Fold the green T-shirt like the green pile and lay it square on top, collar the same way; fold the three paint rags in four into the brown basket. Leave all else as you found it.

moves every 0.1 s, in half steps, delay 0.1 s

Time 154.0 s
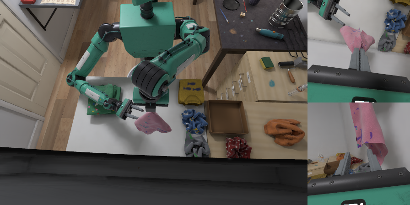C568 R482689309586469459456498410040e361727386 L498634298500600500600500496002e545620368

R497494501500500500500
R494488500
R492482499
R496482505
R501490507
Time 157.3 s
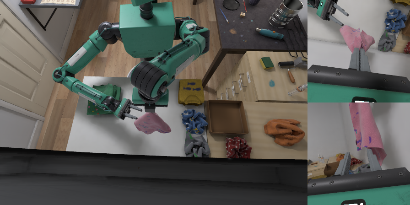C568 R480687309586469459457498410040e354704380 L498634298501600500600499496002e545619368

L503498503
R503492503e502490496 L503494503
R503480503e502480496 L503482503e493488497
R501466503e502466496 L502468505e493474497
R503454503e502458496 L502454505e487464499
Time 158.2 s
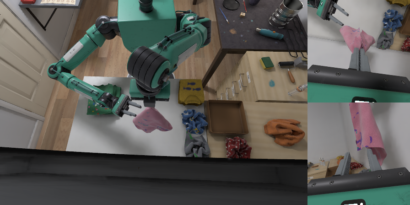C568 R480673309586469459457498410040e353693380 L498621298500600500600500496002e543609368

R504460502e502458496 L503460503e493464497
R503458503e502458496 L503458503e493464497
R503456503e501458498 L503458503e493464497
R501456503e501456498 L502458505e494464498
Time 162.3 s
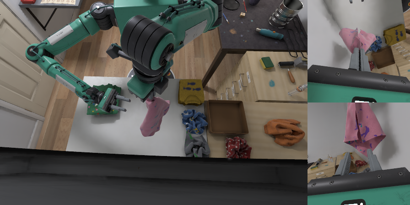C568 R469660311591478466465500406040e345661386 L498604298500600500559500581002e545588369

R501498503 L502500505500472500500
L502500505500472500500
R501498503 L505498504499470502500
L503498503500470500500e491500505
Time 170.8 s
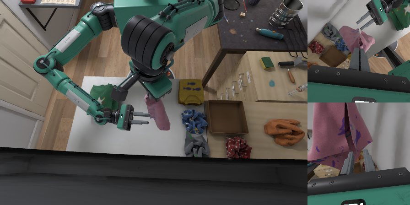C568 R495656294597480488488500401023e370652360 L498604298500600500439500579002e545586371

R532488500e524492484
R532490500
R526490500
R517494501
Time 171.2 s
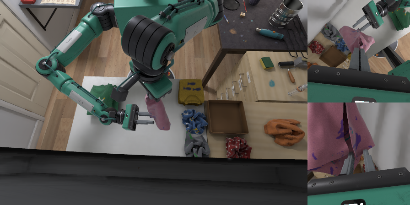C568 R501654294597480488488500401023e374651357 L498604298500600500439500579002e545586371

R510496502
hold
hold
hold
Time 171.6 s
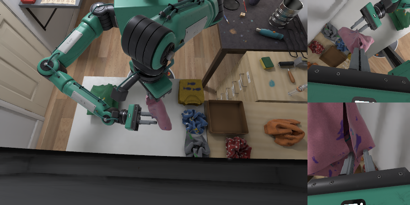C568 R503654293597480488488500401023e376651356 L498604298500600500439500579002e545586371

hold
hold
hold
hold
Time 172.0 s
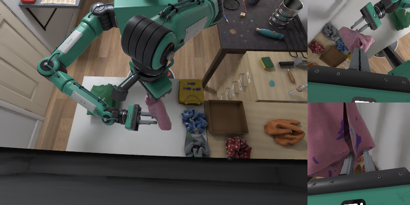C568 R503654293597480488488500401023e376651356 L498604298500600500439500579002e545586371

hold
hold
R503498503500500500490
R503498503500500500490
R503498503499500502490
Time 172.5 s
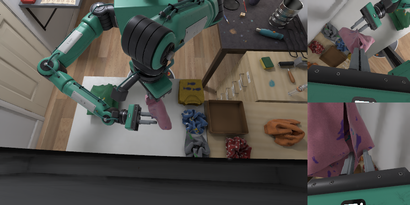C568 R503654293597480488488500401013e376651356 L498604298500600500439500579002e545586371

hold
R501498503500500500500
R501498503
R501498503500500500494
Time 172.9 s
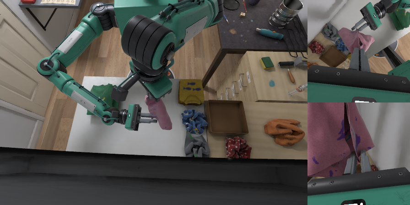C568 R503654293597480488488500401011e376651356 L498604298500600500439500579002e545586371

R503498503500500500494
R503498503
hold
hold
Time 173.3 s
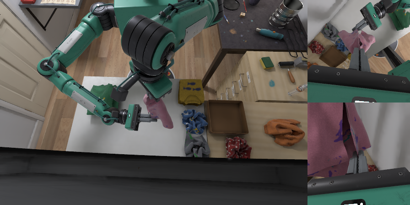C568 R503654294597480488488500401002e376651356 L498604298500600500439500579002e545586371

hold
hold
hold
hold
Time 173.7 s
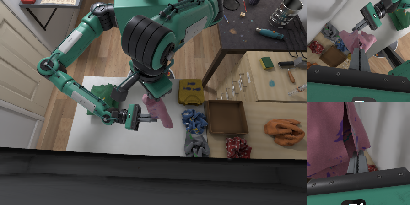C568 R503654293597480488488500401002e376651356 L498604298500600500439500579002e545586371

hold
hold
hold
hold
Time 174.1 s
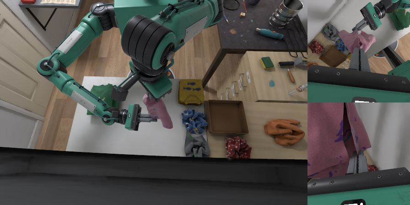C568 R503654293597480488488500401002e376651356 L498604298500600500439500579002e545586371

hold
hold
hold
hold
hold
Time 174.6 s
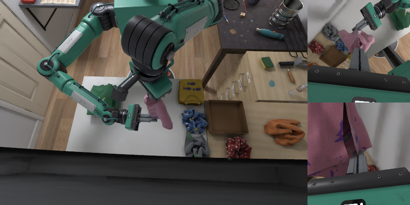C568 R503654293597480488488500401002e376651356 L498604298500600500439500579002e545586371

hold
hold
hold
hold
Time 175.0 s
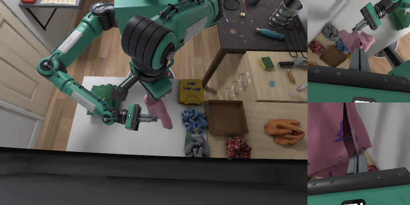C568 R503654293597480488488500401002e376651356 L498604298500600500439500579002e545586371

hold
hold
hold
hold
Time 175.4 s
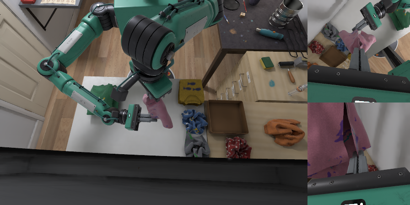C568 R503654293597480488488500401002e376651356 L498604298500600500439500579002e545586371

hold
hold
hold
hold
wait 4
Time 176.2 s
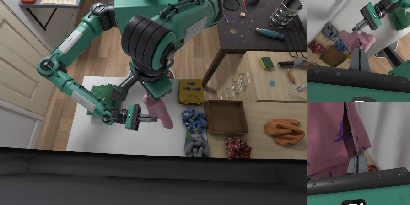C568 R503654293597480488488500401002e376651356 L498604298500600500439500579002e545586371

hold
hold
hold
hold
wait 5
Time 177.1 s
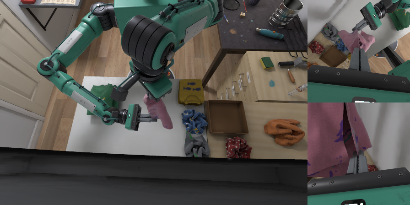C568 R503654293597480488488500401002e376651356 L498604298500600500439500579002e545586371

hold
hold
hold
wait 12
R495498502499498502500 L505500504500506500500
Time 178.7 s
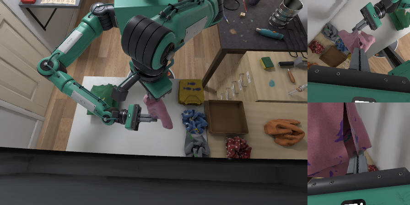C568 R503654293597480488488500401002e376651356 L498604298500600500439500579002e545586371

R488498502500498506500 L507502505500514500500
R483496504501498509500 L508506506500522500500
R480496507500498511500 L508508506499526502500
R478498506500496511500 L508508506499528502500e512500496
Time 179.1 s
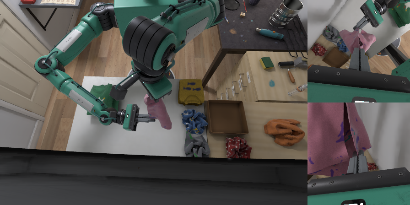C568 R501654293598484489489500401002e374648357 L499605298500600500446500584002e546586371

R476496505502496512500 L511508505500528500500
R476498505502498512500 L510508506500530500500
R478498506500498511500 L508510506500530500500
R478498506500496511500 L508510506500528500500
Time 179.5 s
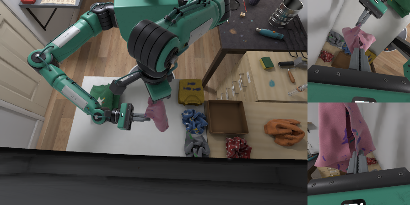C568 R495654294599492491491500400002e371641360 L501607299500600500466500594002e550586370

R478498506502496512500 L510512506500528500500
R480498507502498512500 L510512506499530502500
R484498508500496511500e500466506 L510512506499530502500
R484498508500496511500 L510510506500528500500
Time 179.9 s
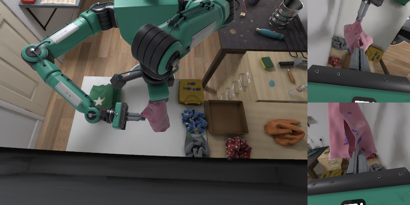C568 R490654295600500493493500400002e369635362 L502610299500600500487500599002e555587370

R482498508502498512500 L510510506500530500500
R484500508502498512500 L510512506500530500500e512504496
R485500509499496513500 L510514508500528500500e512504498
R487500510499496513500 L510512508500528500500
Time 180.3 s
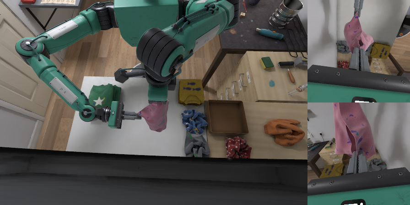C568 R486654296600508495495500400002e367628364 L504613300500600500509500600002e559588369

R488502508501498513500 L510512506499530502500
R490502509501500513500 L508514506499530502500
R489500511500500515500 L508516507499528502500
R487502510500500515500 L510516508499528502500
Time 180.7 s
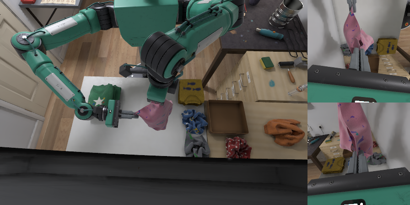C568 R483655298598517496496500400002e367622367 L505616301499600500530500595002e563589369

R489502511500498515500 L511516511498530504500
R489502511500498515500 L511518511498530504500
R489502511500500515500 L511516511499528502500e520508498
R488502513500500515500 L509518510499528502500e518508499
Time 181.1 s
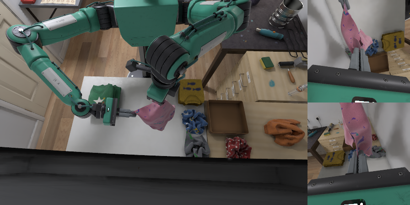C568 R480655299596528497497500400002e367616369 L507620302497600499550502587002e569591368

R488502514500500515500 L508518512497528501500
R488502513500500515500e501484507 L508520512497530501500
R488502513500500515500e502488505 L510520513499530502500
R488502513500500515500e502486505 L510520513499528502500
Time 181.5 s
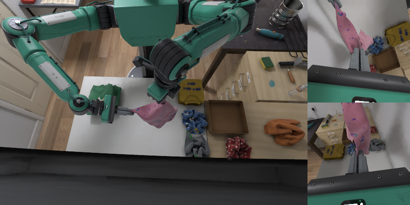C568 R477656302592538497497500400002e367610372 L508624304496600498567504574002e574593368

R490502513500500515500e504482506 L510520513499528502500
R491502516500500515500e504482506 L509520515499530502500
R491502516500500515500e507484505 L507522514499530502500
R492502514500500515500e507484505 L507520514498530504500
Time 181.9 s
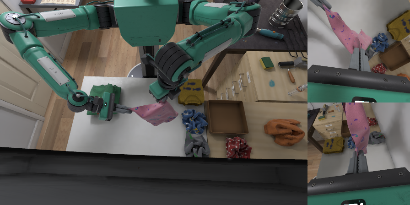C568 R474657304587549497497500400002e367605375 L510630306495600499583505555002e581597368

R492502514500500515500e507484505 L507520514498528504500
R493502517501500513500e507484503 L509522515499528502500
R495502517501500513500e509484504 L508522516499530502500
R495502517500500515500e510484502 L507522516499530502500
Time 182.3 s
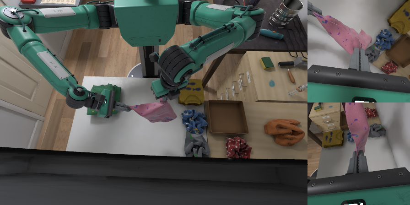C568 R472658307582557497496500400002e367602376 L511634308493600499592507539002e584599368

R495502517499500517500e510484502 L507522514499528502500
R497504518500498515500e513482501 L507522516497528501500
R497504518502500516500e514482502 L507522516497528501500
R499502519501500518500e514482502 L508520518497528503500
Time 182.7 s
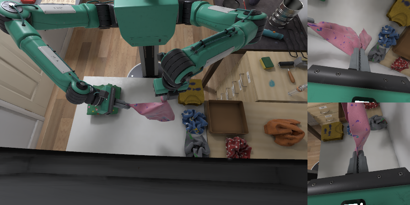C568 R471659310574567498497500400002e369597378 L512640311492600500598508515002e590604367

R498502521499500519500e516480502 L506522518497530503500
R497504523501500520500e516478502 L506522518497530503500
R495506522501500518500e516480502 L505522519497528501500
R495506522501500518500e516482502 L506522522497528501500
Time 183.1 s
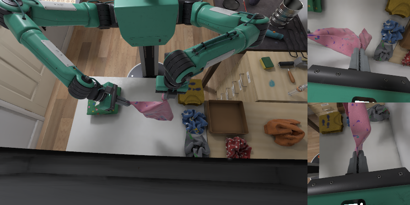C568 R470660314566575498497500400002e371593380 L513644314490600499599510496002e593607368

R497506523499500517500e518482503 L506524522497530503500
R498504525499498517500e518480503 L504524521497530503500
R496506526501498518500e517482501 L504522521497528503500
R496506526501500520500e517482501 L505524524497528503500
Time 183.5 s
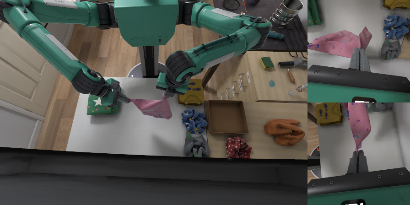C568 R470662318556583498497500400002e374589381 L514650318489599499596511474002e598611368

R498508527501500520500e519484501 L505526526497528501500
R498506527501500518500e519484501 L505524526497530501500
R498506527501500518500e519484501 L503524525497530503500
R497506529499500517500e520484499 L503524525497528503500
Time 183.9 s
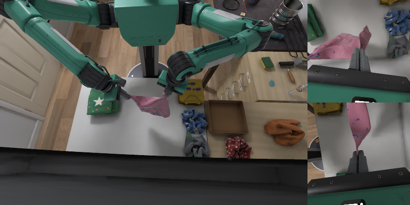C568 R469664323544590499497500400002e377585383 L515655323487599500588511454002e602615369

R499506530499500517500e518488499 L505526526497528503500
R499506530501500518500e517492496 L502526527497530503500
R499508528501500518500e514498493 L502524527497528501500
R499506523500500515500e508502490 L502518522497522501500
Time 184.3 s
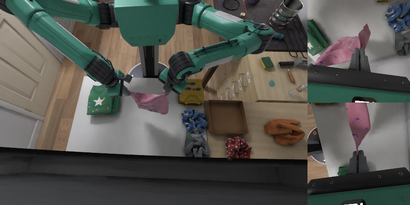C568 R468666329532595499497500400002e381581384 L516661328485599500576511436002e606619370

R498502516500500511500e506504492 L502514516497516501500
R498500510 L501506509
hold
hold
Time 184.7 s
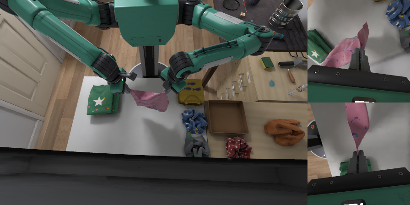C568 R468667333524597499497500400002e382581383 L516665331485599500568511427002e608622370

hold
hold
R501498503
L499498502
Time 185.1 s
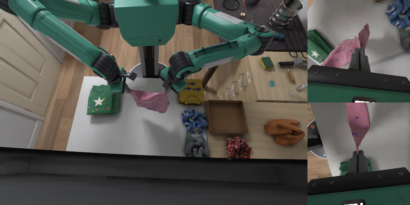C568 R468667333524597499497500400002e382581383 L516664331485599500568511427002e608622370

L497498501
hold
hold
hold
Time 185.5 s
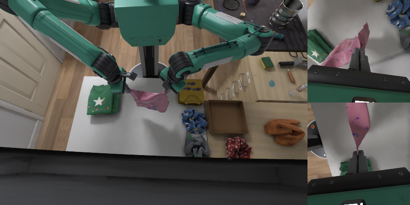C568 R468667333524597499497500400002e382581383 L516664331485599500568511427002e607621370

hold
hold
hold
hold
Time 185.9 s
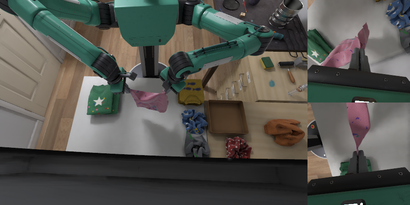C568 R468667333524597499497500400002e382581383 L516664331485599500568511427002e607622370

hold
hold
hold
hold
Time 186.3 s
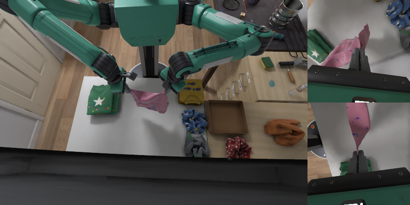C568 R468667333524597499497500400002e382581383 L516664331485599500568511427002e607622370

hold
hold
hold
hold
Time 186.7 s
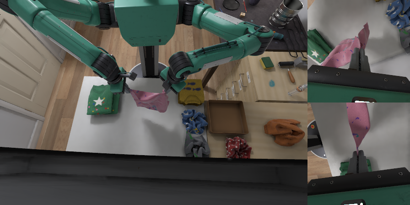C568 R468667333524597499497500400002e382581383 L516664331485599500568511427002e607622370

hold
hold
hold
hold
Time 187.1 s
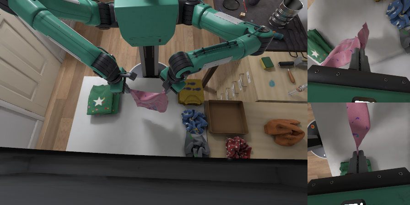C568 R468667333524597499497500400002e382581383 L516664331485599500568511427002e607622370

hold
hold
hold
hold
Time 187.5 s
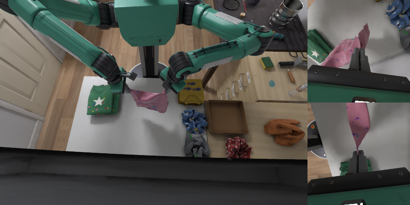C568 R468667333524597499497500400002e382581383 L516664331485599500568511427002e607622370

hold
hold
R499506502e500510489 L501510503
R499514502499500502500e499516482 L501522503
R499524502500500504500e497526475 L502536501501502498500
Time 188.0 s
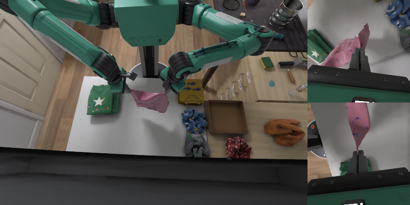C568 R468667333524597499497500400002e382582382 L516665331485599500568511427002e607622370

R499532502500500504500e495534470 L504544502
R498536499500500504500e496538468 L504548500499500497500
R496536498500500506500e496538468 L503546499499500497500
R499536497500500506500e497540466 L501548498
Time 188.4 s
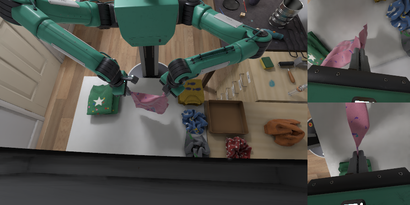C568 R468674332521598500497500400002e380588377 L516674331486599501568510427002e608626369

R498538495500500504500e497544466 L502546496502500496500
R499540487506500502500e497550464 L501542487505500498500
R498538480509500499500e504548465 L499538480509500499500
R498534473511500500500e511540468 L499534471509500499500
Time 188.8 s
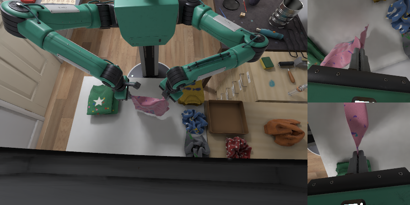C568 R467682331518598501497502400002e379597371 L517684329488599502568510427002e607630367

R500530470509500499500e515534469 L498530469509500499500
R500528468507500499500 L498528467507500499500
R499528465506500500500 L499528465506500500500
R497528464 L497528464
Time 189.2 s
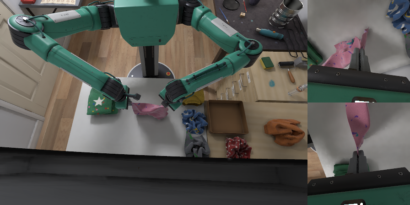C568 R467689324519598508497509400002e381604365 L516692322489599510568515428002e603635364

R498526462504500500500 L498526462502500501500
R498524462 L498524462503500499500
R498524462503500499500 L499524461503500499500
R498524462502500501500 L498524462503502499500
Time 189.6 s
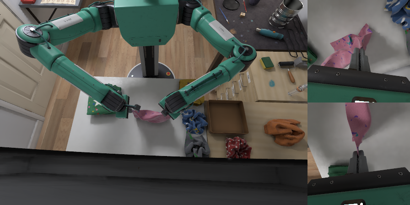C568 R467696315519598512496513401002e385610360 L516698313488599513568517429002e598639361

R498526462502500501500 L500524463502500501500e471512486
R501526461e526526478 L498524462502500501500
R499524461500500500500e528524479 L499524461
R499524461 L498526462
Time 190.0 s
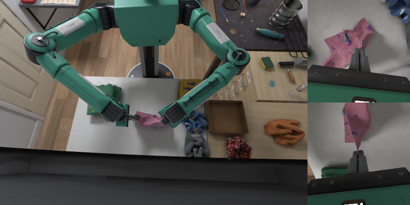C568 R466701306518597514497515401002e389616356 L516703305489598515568519429002e592642358

R498528462 L498528462
R500526463500500500500 L499524461
R498526462 L499526461
R498526462 L498526462
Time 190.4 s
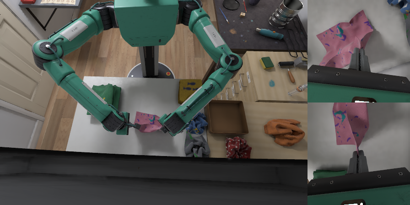C568 R466707298518597514497515401002e393621352 L515709296489598516568519429002e585646355

R500524463 L497524464
R499518471 L501518472
R499512480 L501512481
L501504492
